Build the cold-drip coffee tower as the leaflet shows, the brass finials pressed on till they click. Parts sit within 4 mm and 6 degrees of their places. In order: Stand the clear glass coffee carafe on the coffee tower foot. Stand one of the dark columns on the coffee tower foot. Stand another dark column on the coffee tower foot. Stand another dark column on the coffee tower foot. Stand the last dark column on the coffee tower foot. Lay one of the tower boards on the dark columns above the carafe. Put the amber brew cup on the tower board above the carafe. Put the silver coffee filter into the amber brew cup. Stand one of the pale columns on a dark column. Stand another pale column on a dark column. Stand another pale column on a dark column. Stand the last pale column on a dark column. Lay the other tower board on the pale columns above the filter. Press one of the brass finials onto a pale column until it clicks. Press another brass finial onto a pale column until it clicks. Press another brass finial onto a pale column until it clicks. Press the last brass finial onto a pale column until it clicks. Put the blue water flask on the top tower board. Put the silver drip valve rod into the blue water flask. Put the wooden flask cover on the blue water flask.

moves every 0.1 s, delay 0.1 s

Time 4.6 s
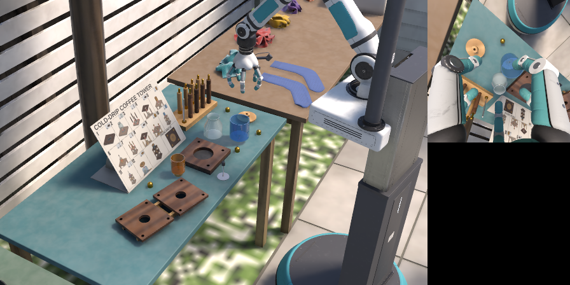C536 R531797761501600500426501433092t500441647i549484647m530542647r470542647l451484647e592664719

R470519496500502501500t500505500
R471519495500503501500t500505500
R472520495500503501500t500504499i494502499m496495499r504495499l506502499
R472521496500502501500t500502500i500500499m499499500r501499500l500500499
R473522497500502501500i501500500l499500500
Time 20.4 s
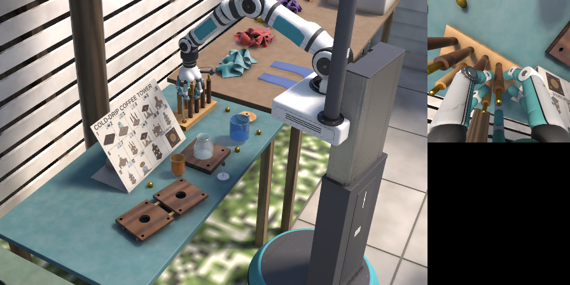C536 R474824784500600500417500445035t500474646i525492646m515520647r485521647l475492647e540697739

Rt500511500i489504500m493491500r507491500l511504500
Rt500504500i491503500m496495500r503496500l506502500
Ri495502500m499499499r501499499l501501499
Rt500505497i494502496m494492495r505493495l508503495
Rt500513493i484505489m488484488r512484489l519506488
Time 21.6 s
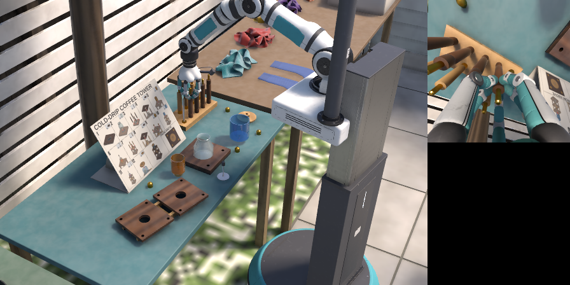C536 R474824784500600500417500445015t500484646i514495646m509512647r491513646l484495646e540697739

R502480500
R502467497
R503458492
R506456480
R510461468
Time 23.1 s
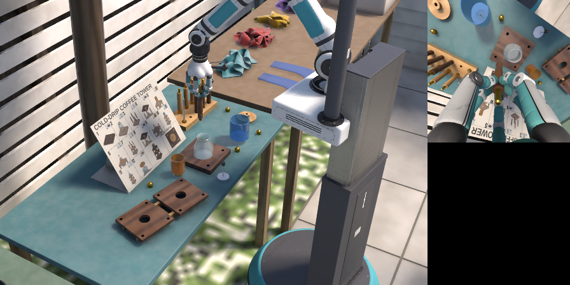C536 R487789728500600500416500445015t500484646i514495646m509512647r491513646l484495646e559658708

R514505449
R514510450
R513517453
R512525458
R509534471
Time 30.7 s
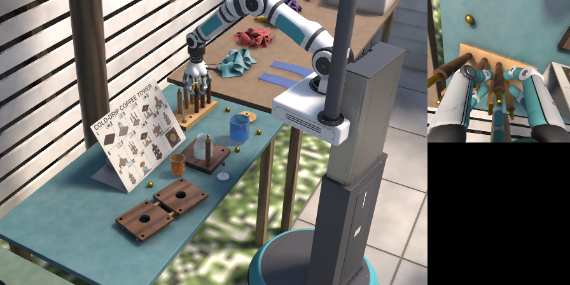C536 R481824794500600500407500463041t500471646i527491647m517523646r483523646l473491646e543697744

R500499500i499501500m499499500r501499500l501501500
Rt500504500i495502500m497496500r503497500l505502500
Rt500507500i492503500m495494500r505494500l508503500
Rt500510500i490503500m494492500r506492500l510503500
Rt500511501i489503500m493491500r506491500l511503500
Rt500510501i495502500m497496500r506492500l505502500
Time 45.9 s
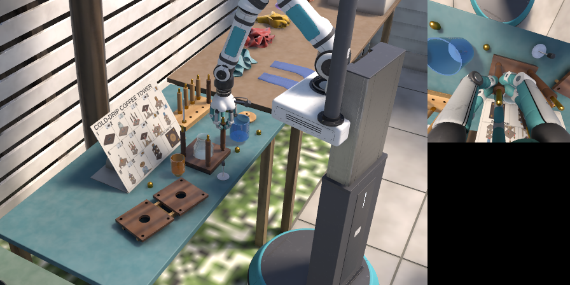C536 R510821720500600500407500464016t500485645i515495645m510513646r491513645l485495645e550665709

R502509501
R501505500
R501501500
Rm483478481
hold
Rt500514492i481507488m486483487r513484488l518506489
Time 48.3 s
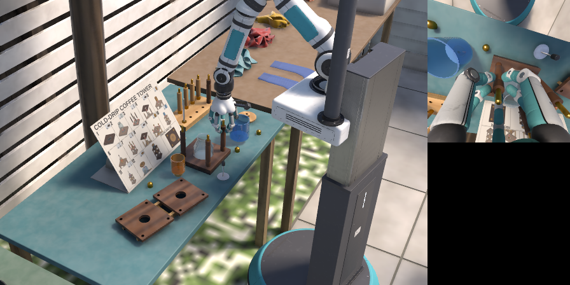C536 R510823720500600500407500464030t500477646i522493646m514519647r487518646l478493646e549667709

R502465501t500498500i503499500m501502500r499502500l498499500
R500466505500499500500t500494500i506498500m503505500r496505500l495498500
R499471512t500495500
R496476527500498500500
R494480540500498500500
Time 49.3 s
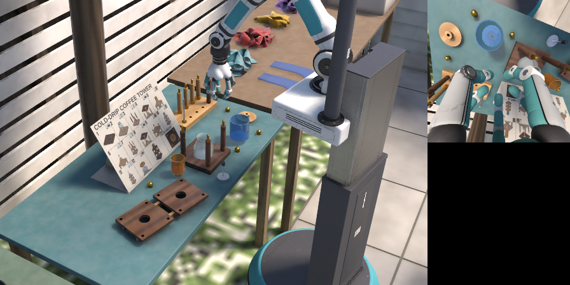C536 R506799748500600500409500458042t500471646i528491646m517523647r483523646l473491646e563658717

R493495550500497500500
R493497551501496500500
R492498551501497500500
R492500550501497500500
R493501550501497501500
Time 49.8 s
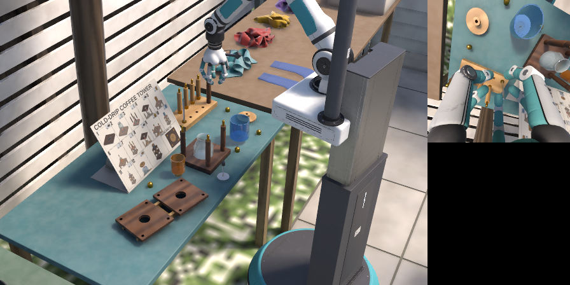C536 R501797777500600499412500453042t500471646i528491646m517523647r483523646l473491646e560666730

R493503550500497501500
R492505550500497500500
R493509548501497500500
R494512544501497501500
R495517533501498501500
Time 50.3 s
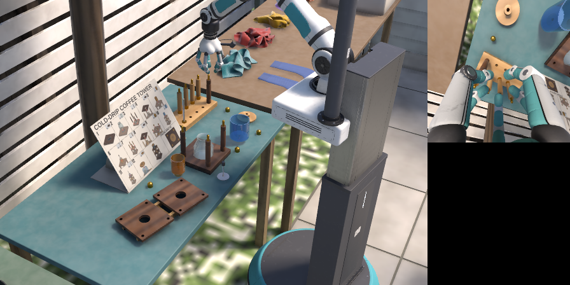C536 R496800805501600499415500447042t500471646i528491646m517523647r483523646l473491646e556681745

R497522522501499500500
R499529510501499500500
R501533502
R501532499
R501527499
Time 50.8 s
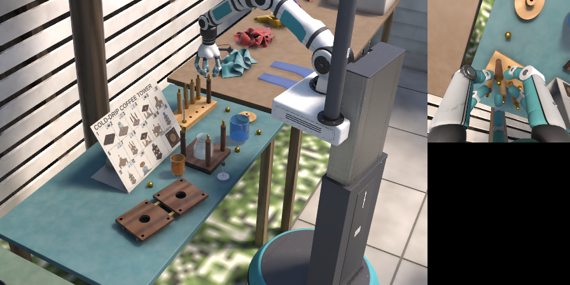C536 R494815815501600499416500445042t500471646i528491646m517523647r483523646l473491646e552696753

R501519500
R501510500
R501504499
hold
hold
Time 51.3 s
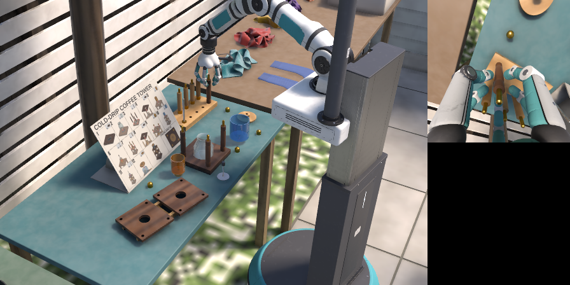C536 R494824815500600500416500445042t500471646i528491646m517523647r483523646l473491646e550702754

hold
Rt500503500i498501500m498497500r502498500l502501500
Rt500507500i495502500m496494500r504495500l506502500
Rt500509500i491503500m494492500r506492500l509503500
Rt500510500i490504500m494491500r507491500l510504500
Rt500510500i489504500m494491500r507491500l511504500
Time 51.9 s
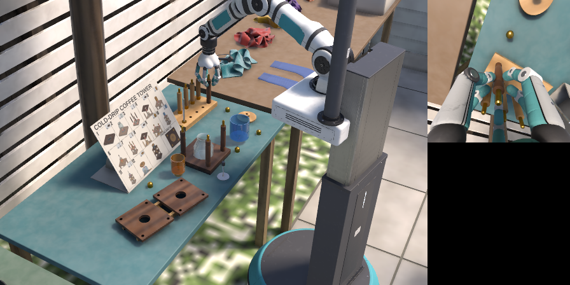C536 R494824815500600500416500445030t500478647i523492646m513519647r486519647l478492647e550702754

Rt500505500i495502500m497495500r503496500l505502500
Rt500500499m499499499r500500499l500500499
Rt500509495i490503494m492489492r507489493l512504493
Rt500516491i481506488m486481486r513481487l521507487
Rt500521487i474508481m482476479r518476480l528509480
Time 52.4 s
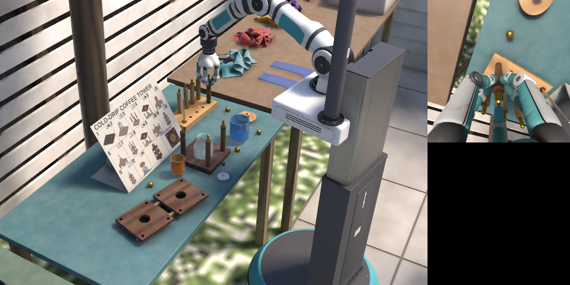C536 R494824815500600500416500445018t500483647i516495647m510513647r490514647l483495647e550702754

Rt500521487i474509481m482476479r517476480l528509480
Rm482476479
Rr517476479
Rt500521487l528509480
hold
R501494500
R501487500
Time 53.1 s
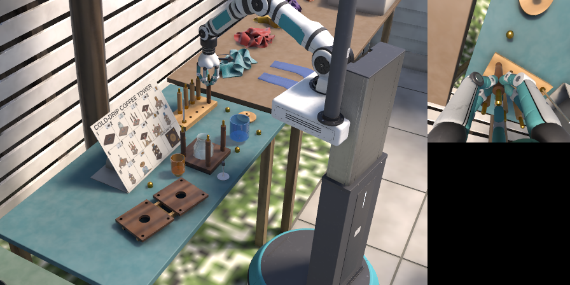C536 R494824815500600500416500445015t500485646i515495646m509512647r491513646l485495646e550702754

R501478499
R501471498
R500470488
R498474473
R496479460
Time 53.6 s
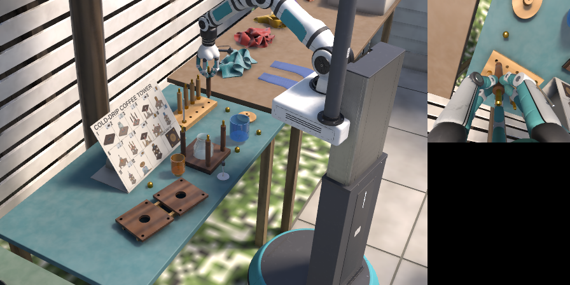C536 R494811811500600500416500445015t500485646i515495646m509512647r491513646l485495646e552693751

R496484452
R495489450
R495493449
R496495449
R496497449m481476479r516475480l529508480
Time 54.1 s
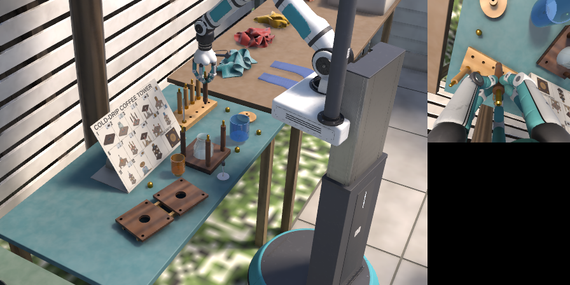C536 R490805785500600501416500445015t500485646i515495646m509512647r491513646l485495646e552678737

R495500449
R495502449
R496503449
R496505450
R496509452
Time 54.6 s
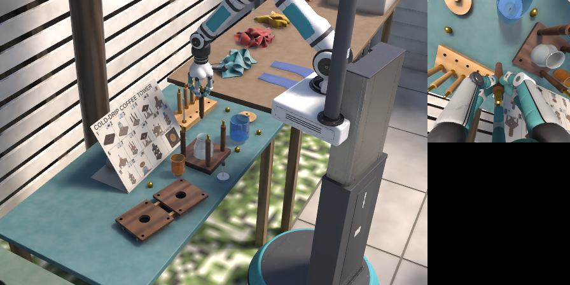C536 R487806756500600501416501445015t500484646i515495646m509512647r491513646l485495646e550671724

R496513456
R498515464
R499517475
R500517486
R501512495
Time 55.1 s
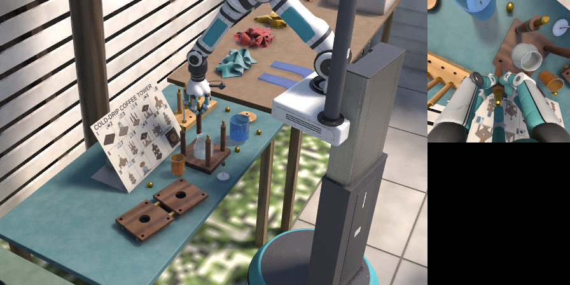C536 R485815736501600500416501445015t500484646i515495646m509512647r491513646l485495646e545672715

R501506499
hold
hold
R501499500
hold
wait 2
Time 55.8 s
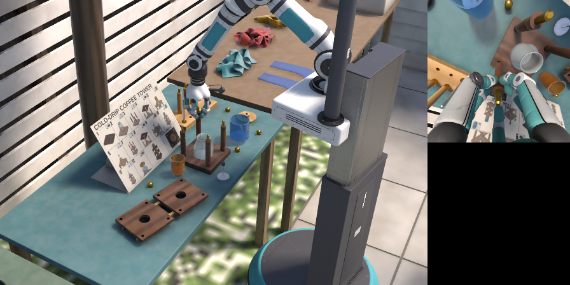C536 R484818736500600500416500445015t500484646i515495646m509512647r491513646l485495646e543674715

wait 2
R502502500
R502506500
R501509500
R501510500
R501510500
R502509500
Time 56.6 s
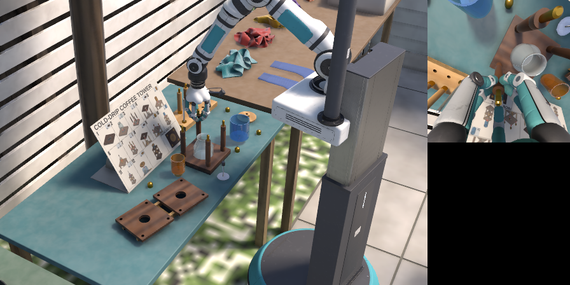C536 R484822736500600500416500445015t500484646i515495646m509512647r491513646l485495646e541677716

R502506500
hold
hold
R501499500
hold
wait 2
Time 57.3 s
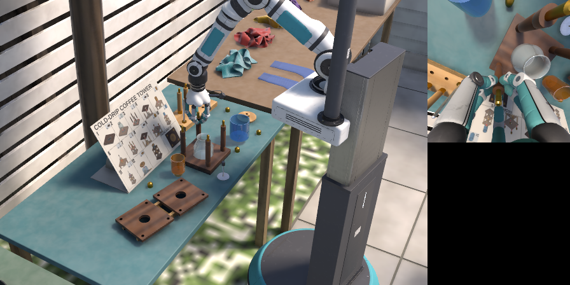C536 R484824736500600500416500445016t500484647i515495646m509513647r490513647l484495647e540678716

Rt500513492i484505490m488485489r510484489l519506488
Rt500502499i497501499m498497499r502497499l503501499
Rt500499500i501500500m500501500r500501500l499500500
hold
Rt500500499i500500499m500500499r500500499l500500499
Rt500499499i500500499m500500499r500500499l500500499
Rt500496499i503499499m502503499r498503499l497499499
Rt500494500i507498500m504506500r496505500l494498500
Rm504505500
Ri503499501m502503500r498502500l497499500
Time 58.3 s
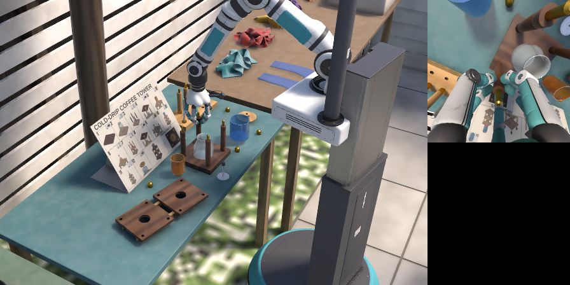C536 R484825736500600500416500445026t500479646i519494645m512517646r488517646l480494646e540678716

hold
Rl501500500
hold
Rt500501500
hold
R502497500
R502492500
R501486500
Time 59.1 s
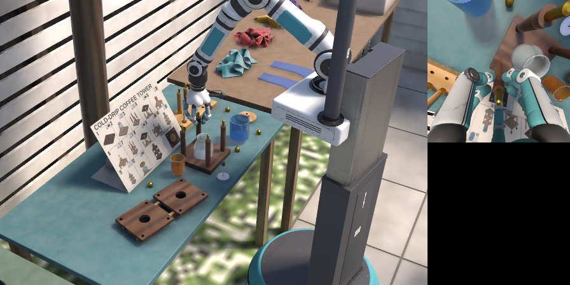C536 R484824736500600500416500445031t500477646i522493646m514519646r486519646l478493646e540678716

R501479500
R502475500
R502476500
R502482501
R501488501
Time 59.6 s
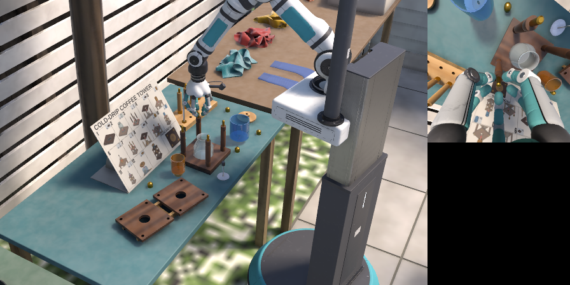C536 R485813736500600500416500445031t500477646i522493646m514519646r486519646l478493646e545671714

R501493500
R501496500
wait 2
Rt500499500
Rt500490503i509497503m506508503r494508503l490497503
Rt500459506i537488506m523531506r477532506l462488506
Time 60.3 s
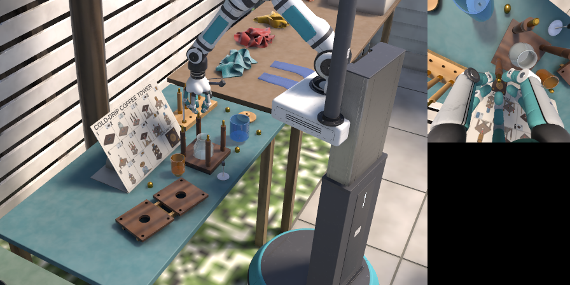C536 R484810736500600500416500445031t500477646i522493646m514519646r486519646l478493646e547670714

Rt500435497i562480498m540555497r459556497l436479497
Rt500428482i573476483m544561483r457559485l429477483
Rt500449477i554482478m533545478r466547476l446483478
Rt500472482i532489480m519526481l469490481
hold
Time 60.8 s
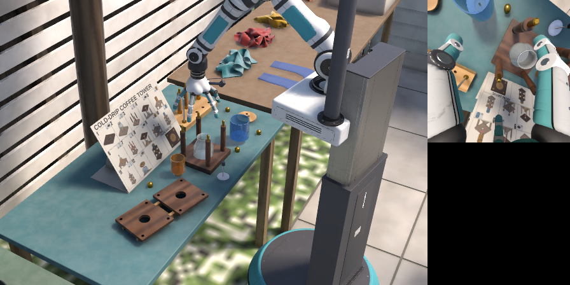C536 R484810736500600500416500445158t500394636i599468639m561584639r439584639l401468639e547670714

Ri506498495
Rt500496495l498499498
Rt500498497
Rt500500499i499501501m499499500r501499500l501500501
R499494497t500503503i495502503m497496503r503496503l505502503
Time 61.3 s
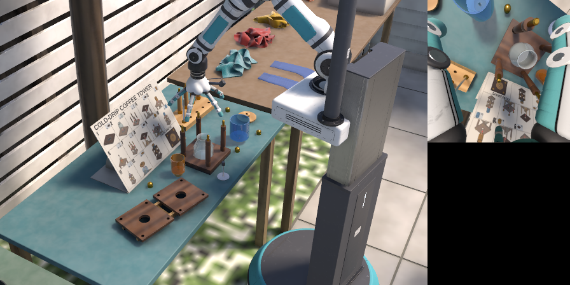C536 R484810736500600500416500445158t500384628i613463628m570596629r431596629l389464630e547670714

R495488493t500507506i491503506m495493505r505493505l509503506
R487487482500499501500t500510508i489503506m494492506r506492506l511504507
R480490470500497500500t500511508i489503507m494491507r507491507l510503507
R476494461500496500500t500501500i499500501m499498501r501498501l501500500
R476499457500496500500t500506504i490503506m493491506r506491506l510503505
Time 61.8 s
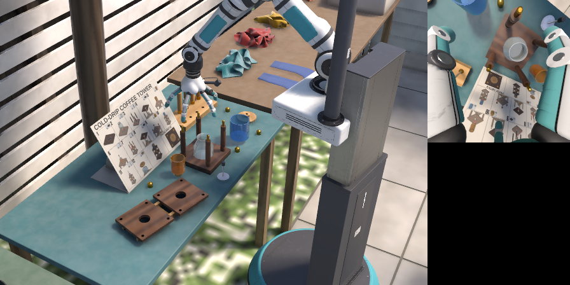C536 R478806728500600500418500443158t500394636i601467636m563586636r438586636l400468637e546669709

R479503454500497500500t500499500i499501501m499498501r501498501l502501501
R482506453499497500500t500501502i496502503m498498503r502497503l502501502
R485508452499496501500t500502502m500500501
R488510452499496501500t500504502i494502503m497496502r503496502l504501502
R491512451500496501500t500512506i481506508m489485508r511485508l518506508
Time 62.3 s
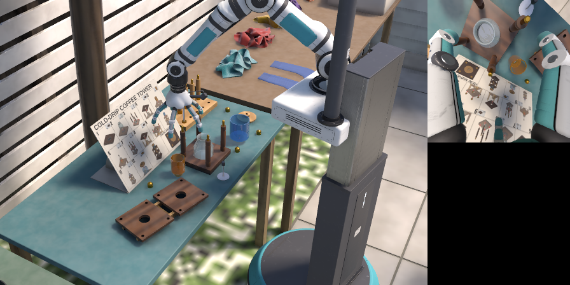C536 R466808702500600500422500438158t500397638i596469640m560582640r440582640l404469640e539674697

R494515451500496500500t500501501i501499500m500501500r500501500l499500500
R497516451499497500500t500503502i497501502m498497502r502498502l503501502
R499517452499497501500t500500501i505498499m502503499r497503499l496499499
R502519453500496501500t500498500i505499498m503504498r497503498l496498498
R505521454500496500500t500496498i506498497m504505497r496505497l494498497
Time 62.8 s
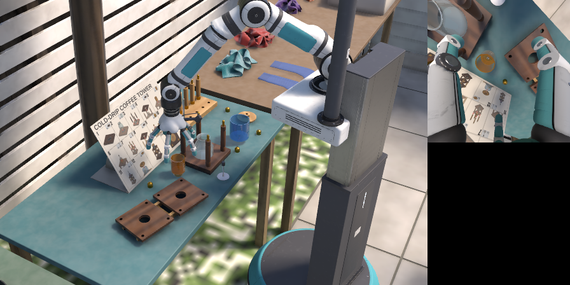C536 R462817675500600500426500433158t500404642i589471644m555576644r445576643l410471643e534682684

R508524456499497500500i504499497
R509527458499497501500i502499498
R511531463
R511533470499498501500
R508531481
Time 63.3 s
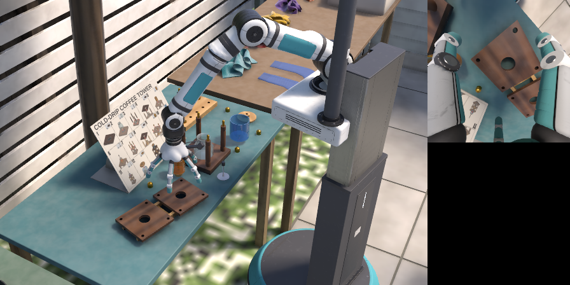C536 R465832651500600500430500429158t500400640i595469640m559581641r441581641l405469641e530693670

R505527490
R503519496500500500500
R502512499
R501505501
hold
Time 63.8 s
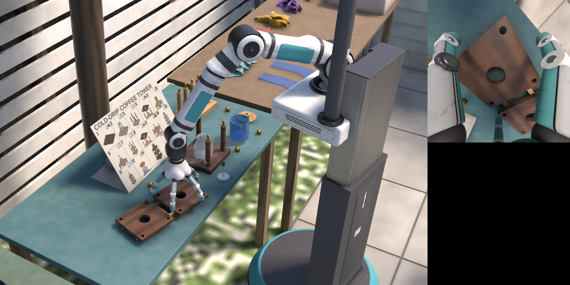C536 R467846645500600500431500428158t500399640i595469640m559581641r441581641l405469641e527702666

hold
hold
R502503500
R502508500
R502511500
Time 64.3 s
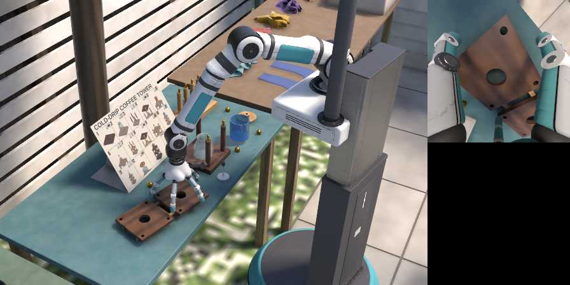C536 R468847645500600500431500428158t500399640i595469640m559581641r441581641l405469641e527703666

R501511500
R501508500
R501504501
R501501501
R501500500
